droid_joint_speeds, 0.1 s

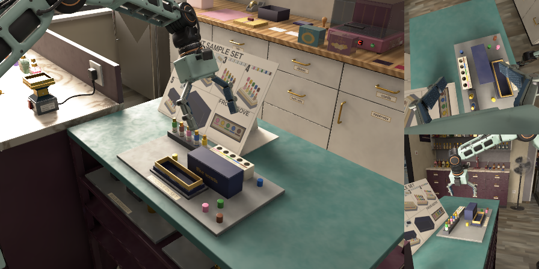R joints -18 53 -6 62 -26 73 -73, 660 22 167, 4 -51 -86, -99 -11 2, 138. Torso joints 421. Camera 90 -673 645, 52 69 -50, 80 -60 1

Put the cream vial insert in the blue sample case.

[0.36, 0.35, 0.21, -0.50, 0.29, -0.05, -0.28, 0.00, -0.001]
